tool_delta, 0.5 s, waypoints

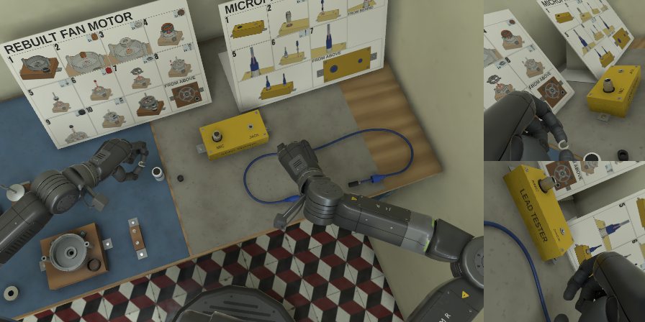R 139 1015 333, 25 90 35, -61 -13 78, 8, tips 18 30 107, 18 63 108, 6 43 74, -10 40 66, -22 39 60. L -229 990 317, 48 87 9, -36 29 -89, 2, tips 18 -34 106, 19 -57 108, 6 -45 62, -10 -43 56, -22 -42 51. Base. Camera 1876, 0 95 31, 100 0 0

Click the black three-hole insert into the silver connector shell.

R425413530513536528501t500500500i500500500m500500500r500500500l500500500 L500500499500500500498t501491496i502510493m500500500r500500500l501500500 B500500500
